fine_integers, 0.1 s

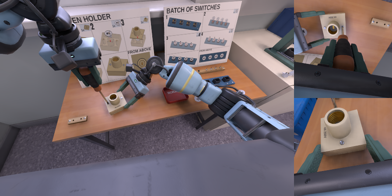R 493 71 27, -31 76 -57, 93 38 0, 86. L 468 139 182, 0 -1 -100, -8 100 -1, 29. Camera 224 -9 426, 54 -7 -84, -13 -99 0
49255,7103,2686,-12635,-18772,-6577,8558,46783,13913,18215,-1207,31374,-85,2888

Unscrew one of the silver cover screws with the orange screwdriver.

49260,7111,2696,-12635,-18771,-6591,7728,46689,13925,17915,-9045,30142,-53,27
